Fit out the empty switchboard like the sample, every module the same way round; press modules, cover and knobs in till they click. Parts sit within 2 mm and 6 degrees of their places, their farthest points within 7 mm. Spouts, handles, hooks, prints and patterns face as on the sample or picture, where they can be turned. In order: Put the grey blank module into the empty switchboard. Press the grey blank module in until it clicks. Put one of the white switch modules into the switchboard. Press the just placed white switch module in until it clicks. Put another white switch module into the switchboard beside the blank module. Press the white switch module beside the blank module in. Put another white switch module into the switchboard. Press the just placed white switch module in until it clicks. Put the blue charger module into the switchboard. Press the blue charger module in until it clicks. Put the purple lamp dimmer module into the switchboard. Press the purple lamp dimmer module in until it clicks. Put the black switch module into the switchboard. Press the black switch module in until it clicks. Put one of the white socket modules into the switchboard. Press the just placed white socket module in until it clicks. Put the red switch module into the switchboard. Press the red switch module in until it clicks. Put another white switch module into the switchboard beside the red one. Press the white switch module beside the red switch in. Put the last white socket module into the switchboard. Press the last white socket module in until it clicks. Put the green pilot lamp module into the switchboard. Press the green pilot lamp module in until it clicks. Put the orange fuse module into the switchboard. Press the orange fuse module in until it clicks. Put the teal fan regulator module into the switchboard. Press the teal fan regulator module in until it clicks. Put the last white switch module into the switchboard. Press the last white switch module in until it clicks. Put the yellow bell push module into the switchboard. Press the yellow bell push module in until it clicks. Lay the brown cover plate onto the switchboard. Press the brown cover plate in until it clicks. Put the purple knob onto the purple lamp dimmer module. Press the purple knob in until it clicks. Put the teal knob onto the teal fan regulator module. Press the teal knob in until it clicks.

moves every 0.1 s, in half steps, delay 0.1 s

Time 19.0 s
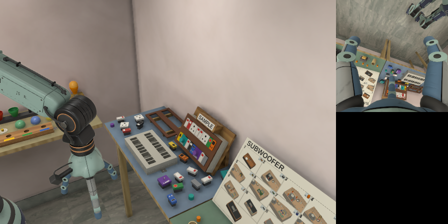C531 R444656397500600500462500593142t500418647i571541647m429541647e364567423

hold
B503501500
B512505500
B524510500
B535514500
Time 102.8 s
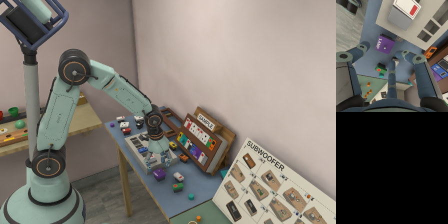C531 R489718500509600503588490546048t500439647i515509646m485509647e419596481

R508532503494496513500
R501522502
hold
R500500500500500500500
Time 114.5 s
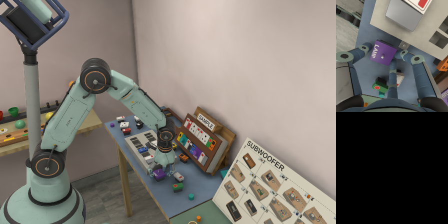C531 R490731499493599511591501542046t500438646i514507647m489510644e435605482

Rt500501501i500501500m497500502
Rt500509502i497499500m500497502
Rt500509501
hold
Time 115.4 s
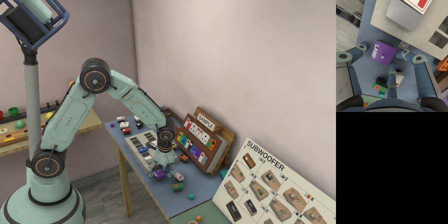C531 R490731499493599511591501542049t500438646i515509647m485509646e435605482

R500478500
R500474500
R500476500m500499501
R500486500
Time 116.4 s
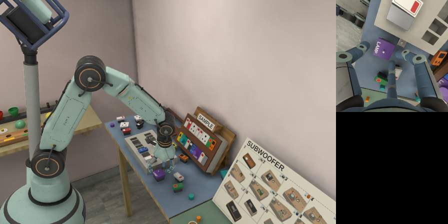C531 R490725499493599511591501542049t500438646i515509647m485509647e431602481

R499488509486492491500
R501506508486492491500
R502510506490494496500
hold
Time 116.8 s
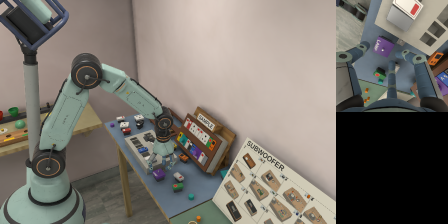C531 R490723500499600502588500547049t500438646i515509647m485509647e428601483

hold
hold
R497514499499498498500
R497528497
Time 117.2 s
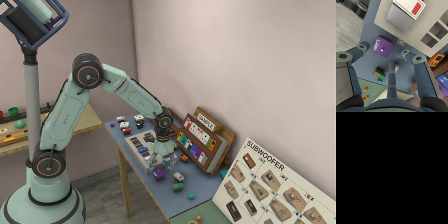C531 R490723500499600500588501548049t500438646i515509647m485509647e428601484

R497532499502498499500
R499528498
R499516498
R500506500
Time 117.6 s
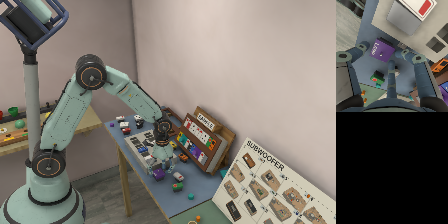C531 R490729500500600500587500550049t500438646i515509647m485509647e431603484

hold
hold
Rt500513500i493496500m507496500
hold
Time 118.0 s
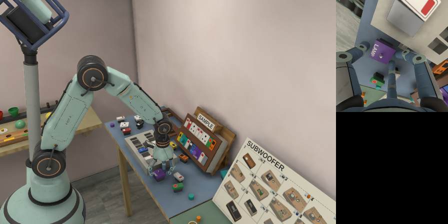C531 R490730500500600500587500549049t500438646i515509647m485509647e432603485

hold
Rt500506500m504498499
Rt500508500i496497499m505497498
Rt500511500i494496498m506496496
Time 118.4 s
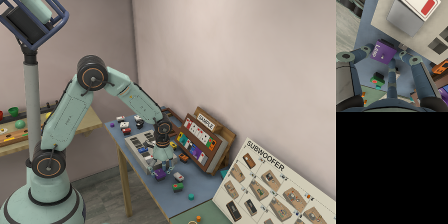C531 R490730500500600500587500549034t500449647i510506647m490507648e432603485

Rt500512499i493494497m507494495
Rt500513499i492493495m507492494
Rt500514498i492491494m507490494
Rt500515498i492490493m507489494
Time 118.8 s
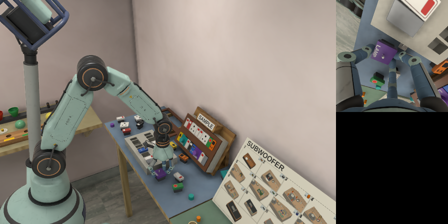C531 R490730500500600500587500549032t500450647i509506647m492507647e432603485

hold
hold
R498480501
R495456504
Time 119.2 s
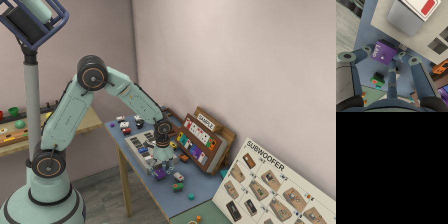C531 R490730500500600500587500549031t500450647i508506646m491506646e432603485

R484432513
R468420528
R444434548
R425458566
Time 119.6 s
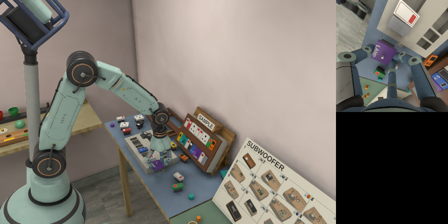C531 R486717503501600500587499549031t500450647i508506646m491506646e422598483

R421482577498502501500
R427496581
R467508580501502502500
R513516570
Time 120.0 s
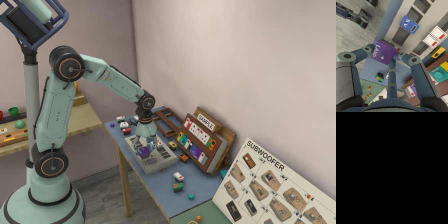C531 R470711519501600499587499549031t500450647i508506646m491506646e412594483

R526528543
R516536517
R504524505
hold
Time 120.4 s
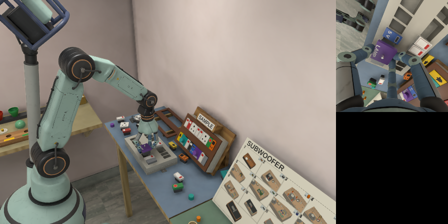C531 R473717528500600499588500548031t500450647i508506646m491506646e419598489

R500500500
hold
hold
R502504499502500499500
R504508499501500497500
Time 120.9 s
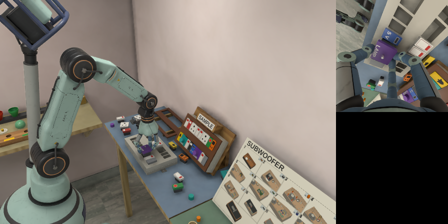C531 R473718529501600500588499548031t500450647i508506646m491506646e419598490

R504510499
R500508500
R500508500
R500506500
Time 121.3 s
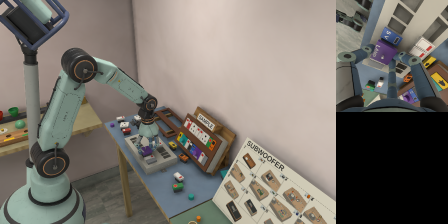C531 R473720528501600500588499548031t500450647i508506646m491506646e420598490

R500504500
hold
hold
hold
R500516500
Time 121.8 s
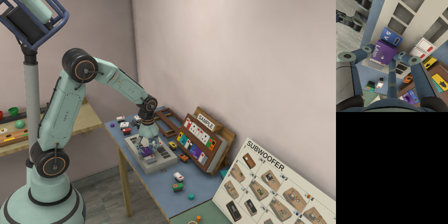C531 R473721528501600500588499548031t500450647i508506646m491506646e420599490

R501528502
R501516502501500502500
R500502500t500503499i503499501m500500501
R500496500t500505499i504499502m499500501
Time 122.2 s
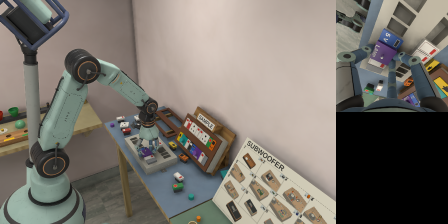C531 R473724529500600500588499548030t500449647i507505646m492505646e422600492

Rt500507499i505498503m499499502
Rt500510499i504497502m500497501
Rt500512499i503495501m501495500
Rt500495500i507499501m496499500
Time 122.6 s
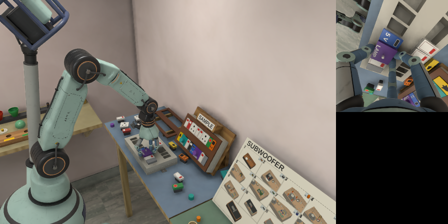C531 R473723529501600501588499548033t500450646i510507649m491507649e422600491

Rt500484499i510500500m493501499
Rt500476497i512502499m490503499
Rt500484499i509503499m490504499
Rt500499501i503504499m496503500
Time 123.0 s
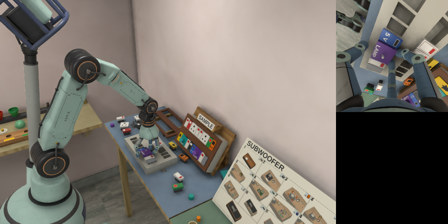C531 R474723529501600501588499548055t500431645i519508648m484508647e422600491

Rt500508502i496502500m503500501
Rt500508501i494500500m505499500
Rt500505500i495498499
hold
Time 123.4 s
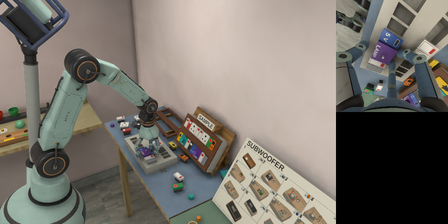C531 R473723529501600501588499548051t500437647i517510648m485509648e422600491

Rm500499499
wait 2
R500480500
R500464500
R490466496
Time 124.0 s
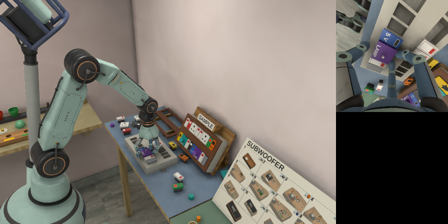C531 R474720529501600501588499548048t500438646i515509647m485508647e420598490

R478480489
R473494485
R471502486
R478512489
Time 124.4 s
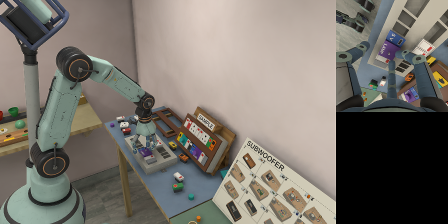C531 R470717527501600501588499548048t500438646i515509647m485508647e416596487

R489520494
R497530497
R500534500
R499538498m500502501
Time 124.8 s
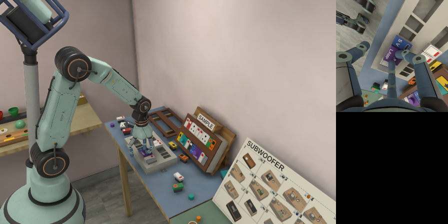C531 R467720525501600501588499548048t500438646i515508646m485507646e416596488

R497544499i500503501m500505502
R497536497i501505503m499507504
R495530498i498506504m500510504
R495506498i495506503m503510504
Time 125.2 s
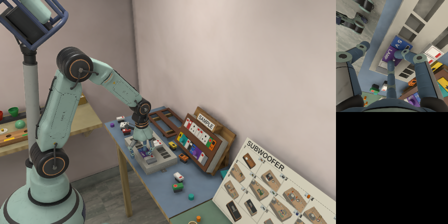C531 R467722525502600502588497548047t500438646i515506644m486506644e417597488

R497484499i492506503m504511504
R500482500
R500490500i504497499m497494499
hold
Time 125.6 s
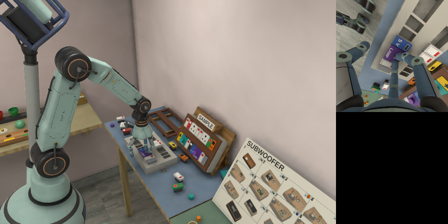C531 R467720525501600501588499548049t500438646i509513647m489517648e416596487

hold
R494480496i503499500
R482464492500496500500
R459470495500476500500
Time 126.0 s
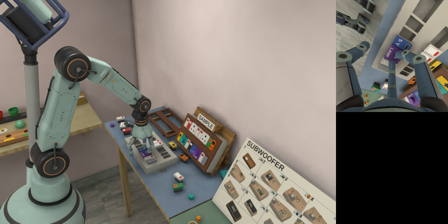C531 R466718525501600501588499548048t500438646i515509646m485509646e415595486

R446486504501452502500
R456496530501426502500
R477500555501410502500
R491502568501402504500
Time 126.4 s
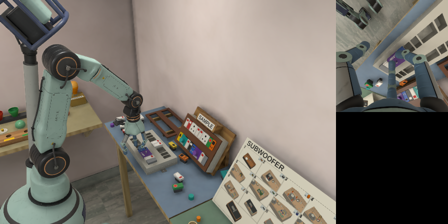C531 R457714527500600501567499574048t500438646i515508646m485508646e408593483

R497500572501400504500
R495500573501398504500
R495500573501398502500
R496500571501400502500
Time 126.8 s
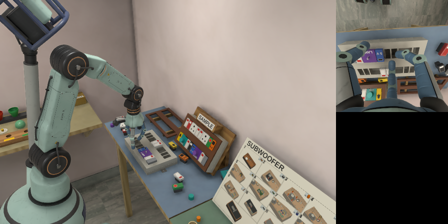C531 R455714542497600500498500600048t500438646i515508646m485508646e413596490

R494500571499398503500
R495500573499398503500
R495502573501400502500
R494502571501400502500
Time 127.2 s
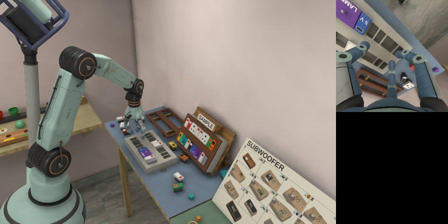C531 R454714558496600496429500571048t500438646i515508646m485508646e417601501

R494500571498398501500
R494500571498398501500
R494500571500400500500
R495502573500398500500
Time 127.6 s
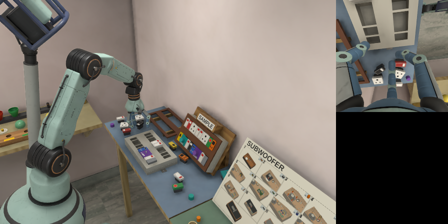C531 R453714573499600493400499504048t500438646i515508646m485509646e419606511

R494506571500400500500
R492518568499404498500
R495532558501416497500
R497540540502444499500
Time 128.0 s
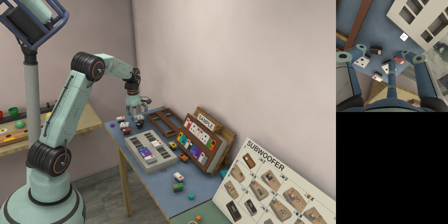C531 R451717590505600494430499429048t500438646i515508646m485508646e419615524

R499540520500470500500
R499526507
R498510501502498499500
hold
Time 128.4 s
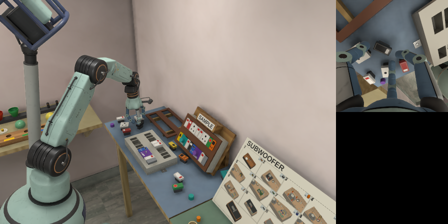C531 R451723594506600495446499416048t500438646i515508646m485508646e419618527

hold
R503512501500498500500
R503526501500496500500
R501530502
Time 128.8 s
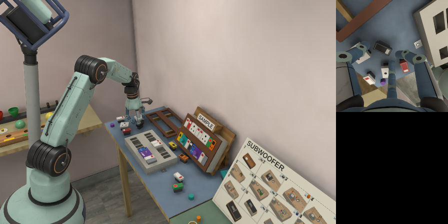C531 R451725594507600495447500415048t500438646i515508646m485508646e420619527

R500526500
R500516500
hold
R500500500
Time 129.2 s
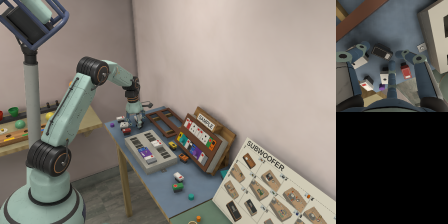C531 R451730595507600495447500415048t500438646i515508646m485508646e420620529

hold
Rt500515500i493496500m506496500
hold
hold
Rt500507500i496498500m504498500
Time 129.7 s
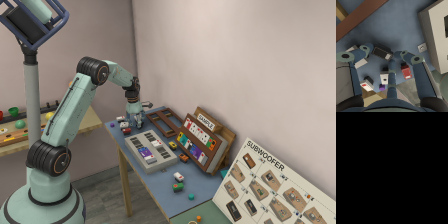C531 R451730595507600496447500415036t500448647i511507647m488507647e420620529

Rt500511500i495496499m507496498
Rt500514499i493494498m509494497
Rt500517498i492492496m510492495
Rt500518497i491491494m510490493
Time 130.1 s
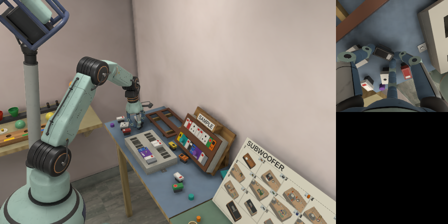C531 R451730595507600496447500415033t500451647i510507648m491507648e420620529

Rt500520497i490489492m510489492
hold
hold
R500478500
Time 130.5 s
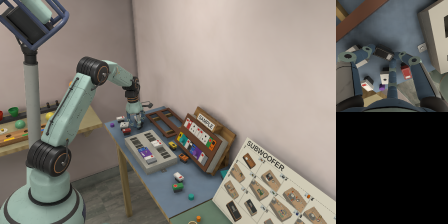C531 R451730595507600496447500415031t500451647i509507648m492507647e420620529

R502452495501508502500
R505432481500538500500
R511430463500572500500
R514452454500594500500
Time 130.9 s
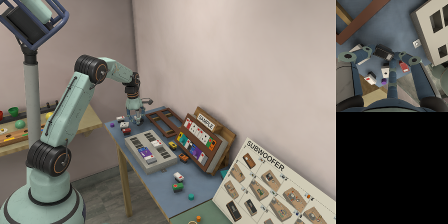C531 R452721593506600495437500422031t500451647i509507648m492507647e419616525

R516478448498604501500
R516494448498606501500
R517498446498608501500
R515500447500608500500
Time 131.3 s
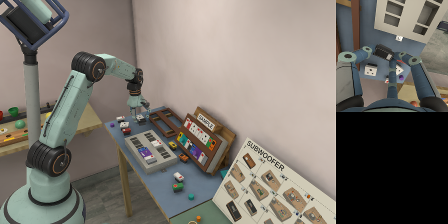C531 R455714582501600492401500485031t500451647i509507648m492507647e420611517

R515500447500608500500
R515500447498608501500
R517500446498610501500
R516500444498608501500
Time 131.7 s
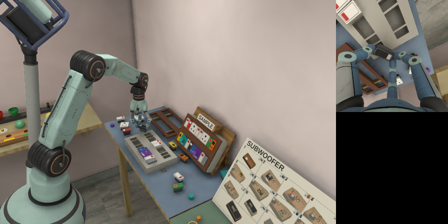C531 R458714570495600494421499561031t500451647i509507648m492507647e421607510

R515500445498606501500
R515500447500608500500
R515500447500606500500
R515500447498606501500
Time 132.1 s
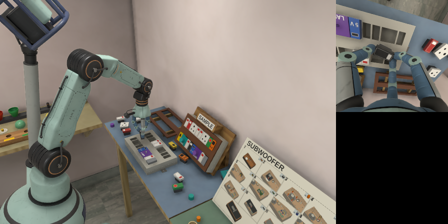C531 R461714559492600500490499599031t500451647i509507648m492507647e421603502

R513500447498606501500
R513502447497604499500
R512506450497598499500
R509514464498572501500
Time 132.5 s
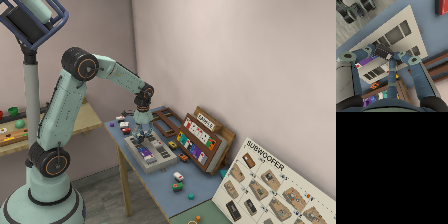C531 R465715547494600505563500578031t500451647i509507648m492507647e419599495

R505518481500542500500
R503514490500520500500
hold
hold
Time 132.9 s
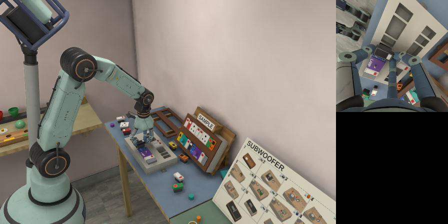C531 R466717542496600507587500549031t500451647i509507648m492507647e419599493

hold
R500502500499502498500
R500504500500502496500
R500506500500502496500
R500508500
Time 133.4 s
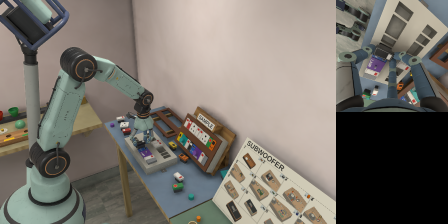C531 R466718542498600507588499548031t500451647i509507648m492507647e419599492

R500510500
R500510500
hold
hold
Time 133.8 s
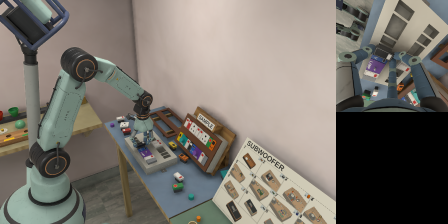C531 R466720542499600507588498547031t500451647i509507648m492507647e419599493

hold
R502516499
R502528499
R502518499
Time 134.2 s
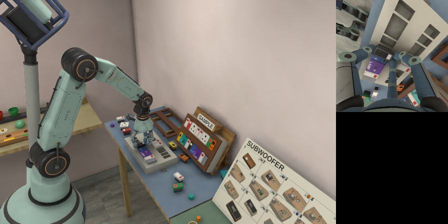C531 R466721542498600507588498547031t500451647i509507647m492507647e420599494

R500502500t500504499i500497499m498497500
Rt500505499i500496499m497495500
Rt500508498i499494498m497493499
Rt500511498i498493497m498492498
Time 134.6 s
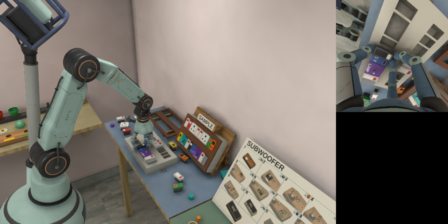C531 R466723542498600507588498547033t500450647i510507647m491507647e421600494

Rt500514498i497492496m498490497
Rt500496501i502496498m495495499
Rt500486500i506498498m492497499
Rt500478498i509500500m490500500
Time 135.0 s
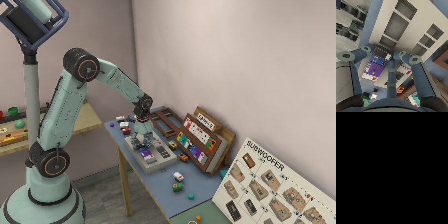C531 R466723542499600507588498547037t500445647i510505645m489505646e421600494

Rt500479497i510503501m489503501
Rt500497499i509506503m491505503
Rt500508501i500504502m496506504
Rt500510502i495501501m506504503
